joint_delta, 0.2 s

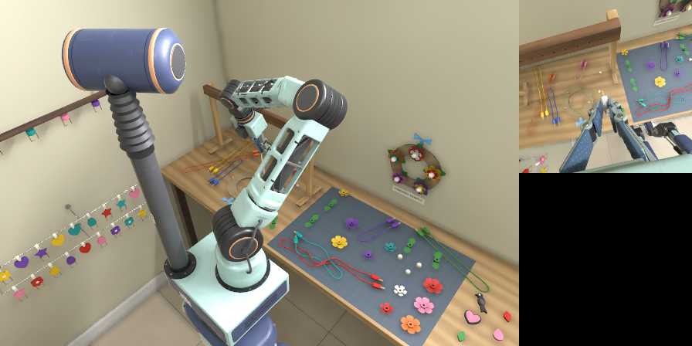R joints 24 41 93 120 -68 70 95, 395 273 336, 38 1 -93, 4 -100 1, 14. Torso joints 407. Base. Camera -325 -507 1123, 51 57 -65, 71 -70 -7

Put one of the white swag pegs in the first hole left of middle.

R365507439419507530524486
